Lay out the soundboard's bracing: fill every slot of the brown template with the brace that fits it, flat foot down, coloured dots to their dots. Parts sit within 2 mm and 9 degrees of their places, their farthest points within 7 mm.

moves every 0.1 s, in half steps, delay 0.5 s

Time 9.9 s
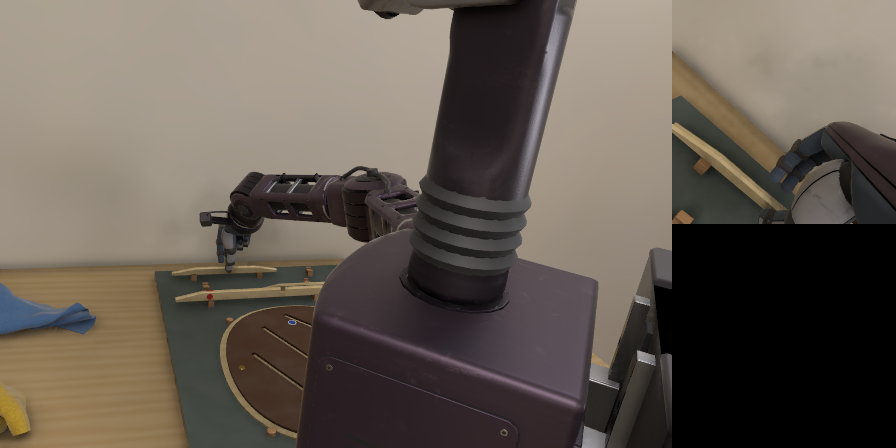C521 R464625520498600504465495594021t513522604i520556605m505556605r492534556l482532550e522566452

Rt500501500i500499500
Rt500503499i500498499m500498499
Rr500500498l501501499
Rl501501498
hold
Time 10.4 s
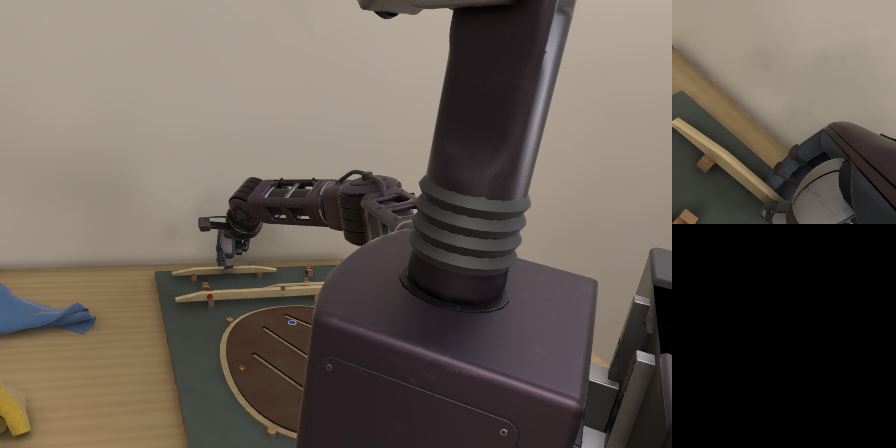C521 R463628520498600504466495594006t513529605i520548606m505548606r492534556l482532550e521567452

Rr500500499l500500499
R500492496
R502486496
R505480494502498500500
R507478491502492500500
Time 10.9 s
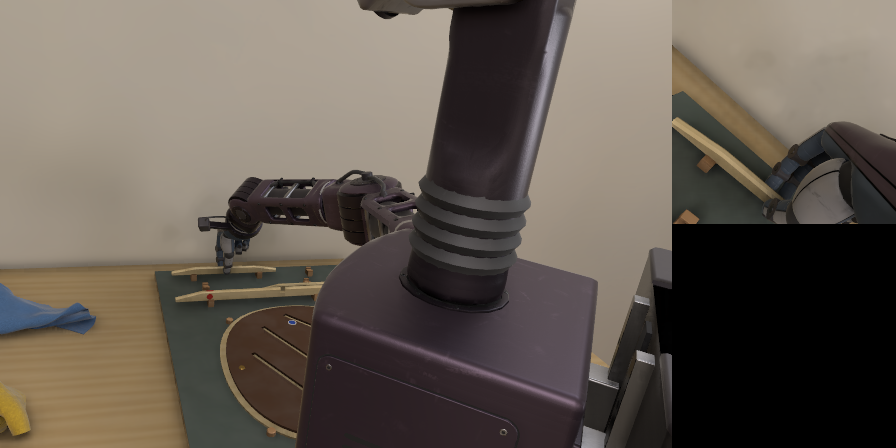C521 R463628520498600504466495594004t513530604i520547605m505547605r492534553l482533548e521567452

R512474481500484500500
R519474470500476500500
R526476460500466500500
R528482457500462500500
R529488455500460500500
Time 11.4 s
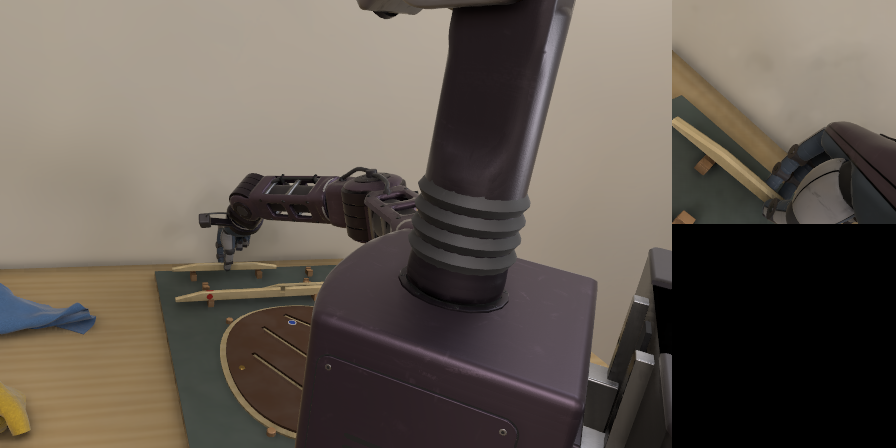C521 R464625520498600505465494593004t513530604i520547605m505547605r492534553l482533548e522566452

R529494455498458500500
R529496455498458500500
R529496455500458500500
R529498455500460500500
R529500455500460500500
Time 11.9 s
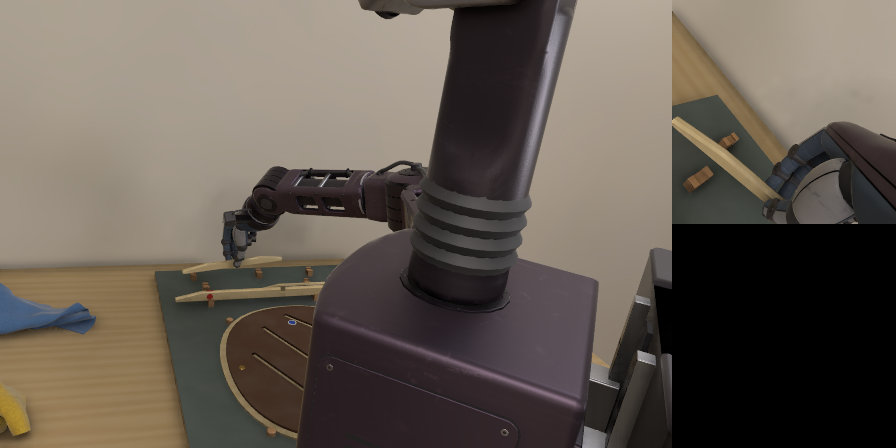C521 R469620512497600505443494582004t513530604i520547605m505547605r492534553l482533548e536563454

R529500455498458500500
R529498455498458500500
R529498455500460500500
R529500455500460500500
R528500457500458500500
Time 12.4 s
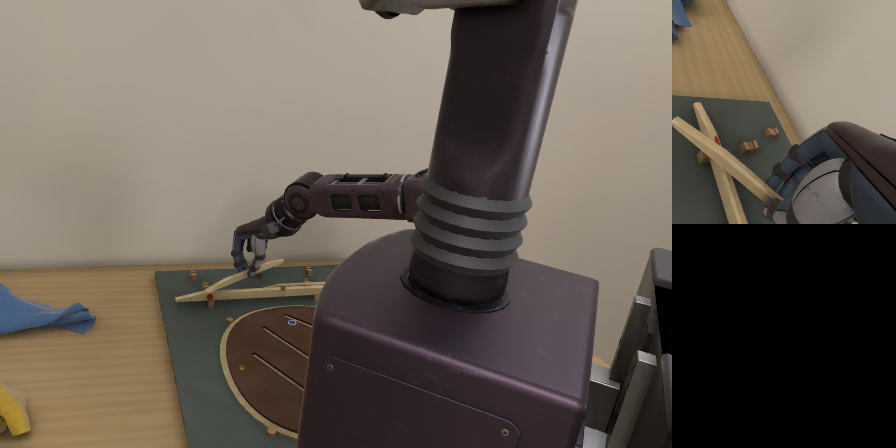C521 R476620501495600503418494556004t513530604i520547605m505547605r492534553l482533548e551561452

R528500457500458500500
R529498455500458500500t501503499
R527498454500458500500
R527498454500458500500
R528500457500458498500
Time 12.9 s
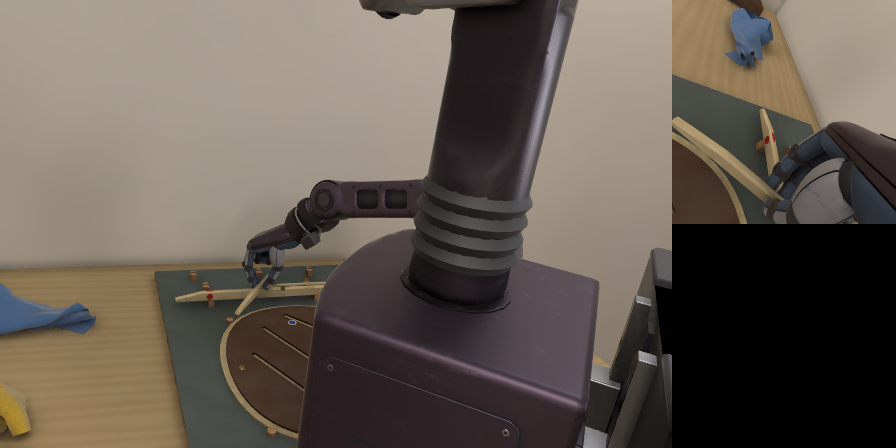C521 R483620491494600502403494525004t513530604i520547605m505547605r492534553l482533548e560559450

R528500457500460498500
R528500457500460500500
R527500454498460500500
R527500454498458500500
R526502456500458500500
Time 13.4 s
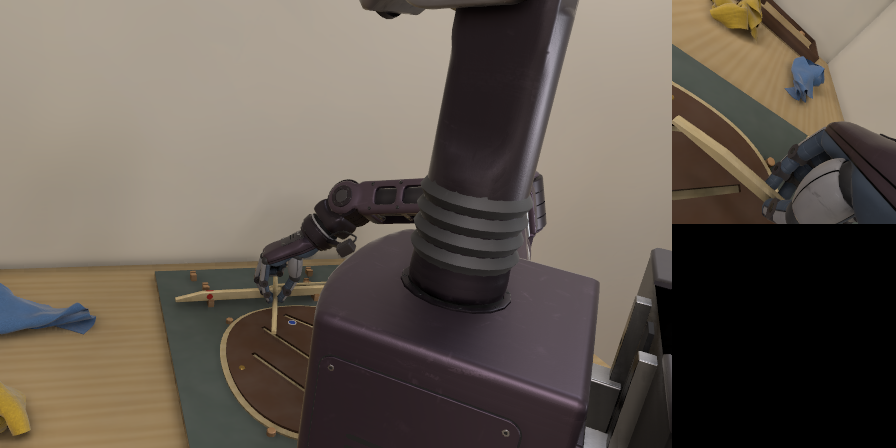C521 R490620480494600500401494489004t513530604i520547605m505547605r492534553l482533548e566557447

R528506457500458500500e508506497
R526514456500460498500
R526518458500464498500
R519520468500470500500
R514520475500478500500
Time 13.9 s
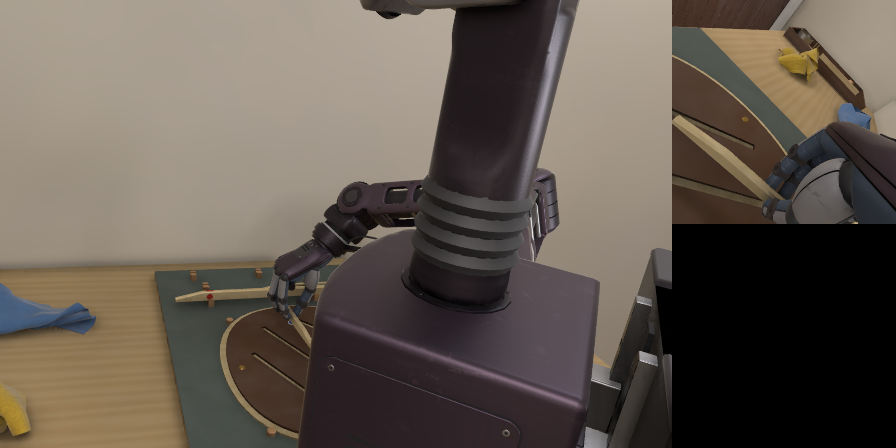C521 R498620469495600498411494455004t513530604i520547605m505547605r492534553l482533548e569556446

R508520485500488498500
R503518490500494498500
hold
hold
hold
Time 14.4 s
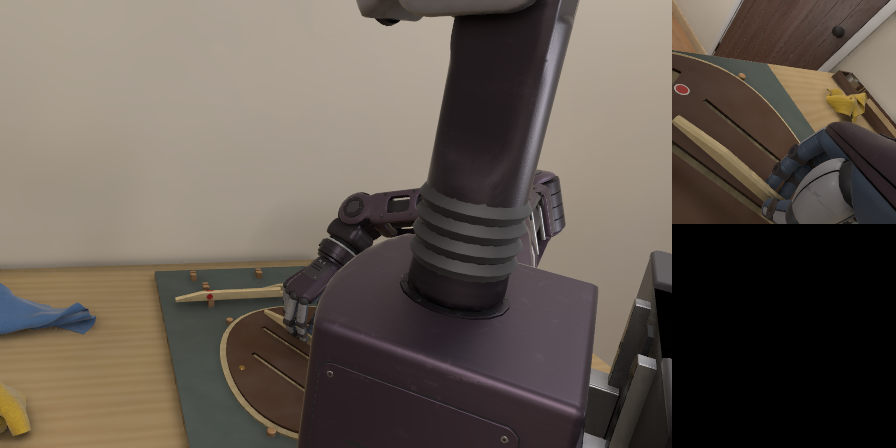C521 R504624460495600497429494430004t513530604i520547605m505547605r492534553l482533548e571557445

hold
hold
R498500500
R496500500
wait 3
R498504500
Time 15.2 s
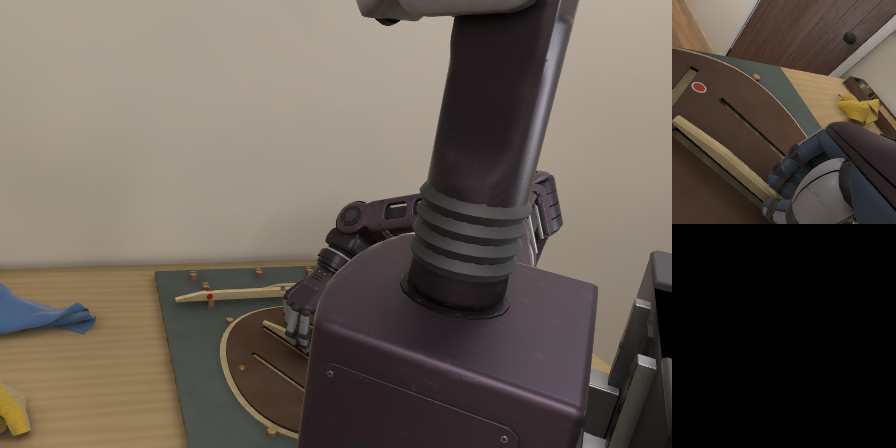C521 R505627458496600496432495427004t513530604i520547605m505547605r492534553l482533548e570557445

R498508502502498500500
R498508502
R498506498502500500500
R500506498
R500506498
hold
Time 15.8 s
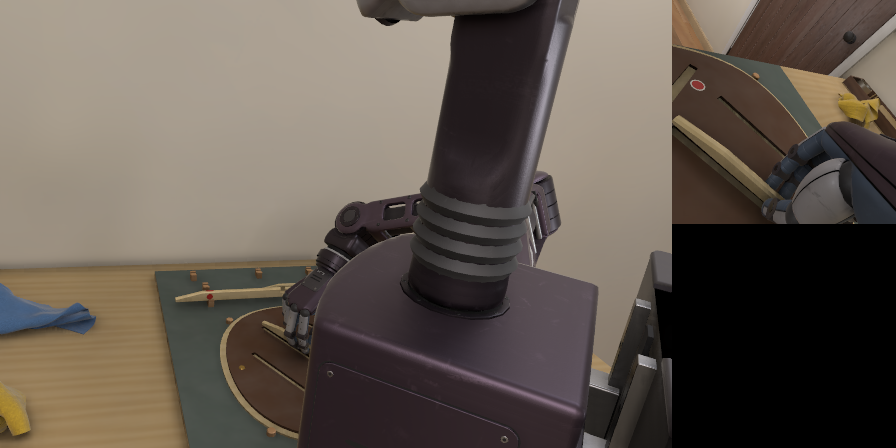C521 R504627459496600497432495427004t513530604i520547605m505547605r492534553l482533548e569557446

hold
hold
R500496496
R500494496498500500500
R500498496
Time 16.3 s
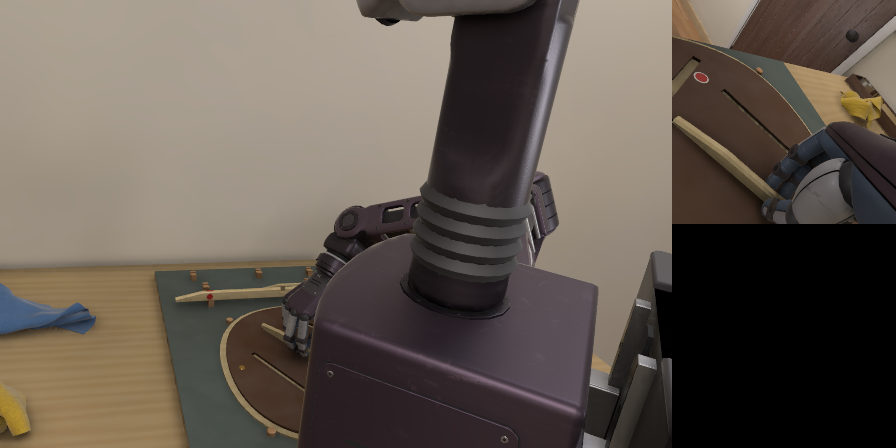C521 R504629459496600498432496427004t513530604i520547605m505547605r492534553l482533548e569558446

R498504498
hold
hold
hold
R498500498502500498500t500502500i500499500m500499500
R498500498502500496500t500499500i500499500m500499500
